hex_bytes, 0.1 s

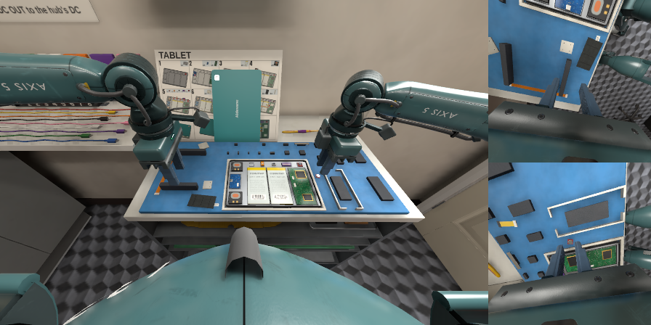R 221 333 309, 1 100 1, -3 1 -100, 21. L -162 296 255, 0 100 0, 1 0 -100, 39. Base. Head 0 46. Camera 389, 0 72 70, 100 0 0

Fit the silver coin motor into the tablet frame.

80180183B7F2800803CF6800800800800800800A55800800800800800
